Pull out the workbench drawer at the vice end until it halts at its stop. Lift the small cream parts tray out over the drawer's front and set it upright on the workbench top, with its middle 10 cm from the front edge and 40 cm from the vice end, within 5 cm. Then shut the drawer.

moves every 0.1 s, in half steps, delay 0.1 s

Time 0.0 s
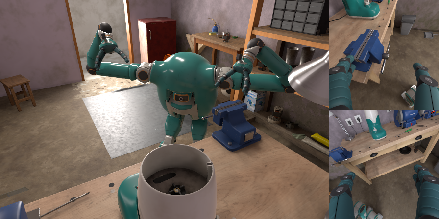C530 R434587520524554419403516482126t500425646i512574647m488574647e387617595 L573608485446565447435508576126t500575645i512426647m488426647e659621521

hold
Rt500508503i500496502m500496502
Rt500532510i500481507m500481507
Rt500565508i500458510m500458510
Rt500589493i500446508m500446508
Rt500587475i500450502m500450502
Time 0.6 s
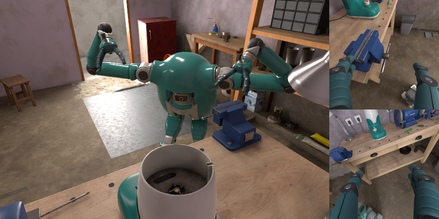C530 R434588520524554419403516482066t500467656i512549655m488549655e387617595 L573608485446565447435508576126t500575645i512426647m488426647e659621521

Rt500557475i500469499m500469499
Rt500522487i500489499m500489499
Rt500509494i500476494m500476494
Rt500508493i500433455m500432454
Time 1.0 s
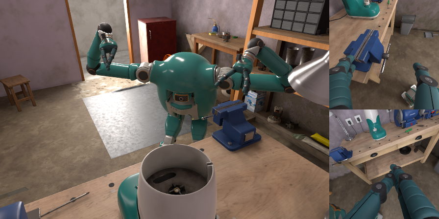C530 R434588520524554419403516482000t500520644i512523657m488523657e387617595 L573608485446565447435508576126t500575645i512426647m488426647e659621521

Rt500499493i500432395m500432394
Rt500494490i500473371m500474370
Rt500496489i500509386m500511385
Rt500499491i500530421m500532420
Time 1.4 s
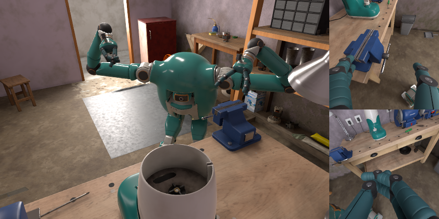C530 R434588520524554419403516482000t500507645i512460602m488460602e387617595 L573608485446565447435508576126t500575645i512426647m488426647e659621521

Rt500499495i500531453m500532452
Rt500500496i500528458m500529456
Rt500499496i500528459m500529458
R500496500t500497499i500528460m500529459 L500496500
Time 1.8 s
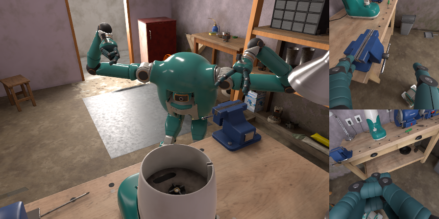C530 R434587520524554419403516482000t500505634i512466565m488466565e387617595 L573608485446565447435508576126t500575645i512426647m488426647e659621521

R500484502t500496499m500529459e500486500 L500484502e496492489
R500470502t500496500i500528461m500530460e500472500 L500470502e492480483
R500458502498500500500t500498498i500529462e500460502 L500458502498500500500e493468487
R500448502m500530462e503450504 L500450500e494458489
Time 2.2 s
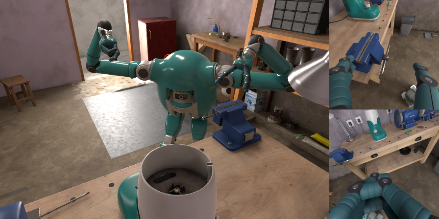C530 R434583520524554419403516481000t500502633i512466564m488467564e387614594 L573603486445565447435508576126t500575645i512426647m488426647e658619519

R500444502t500498499i500529464e503444504 L500444500e493452487
R500450500t500498499m500530463e503448505 L502448500e494454493
R500454500t500493502e503452505 L500454500e497456496
R500460502t500498500e501458506 L500460502e498462498
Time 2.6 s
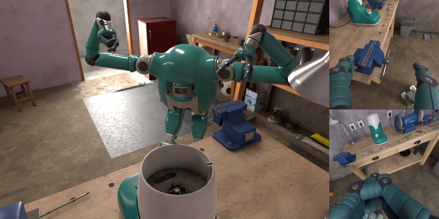C530 R434571521524553419403516481000t500503630i512467564m488467563e388603596 L573592486445564446435508576126t500575645i512426647m488426647e656609517

R500458502e502456508 L500458502e498460500
R500454500t500499500e502452510 L500454500e498458500
R500452500e502450512 L500452500e498456502
R500454500e504450511 L500454500e498458502
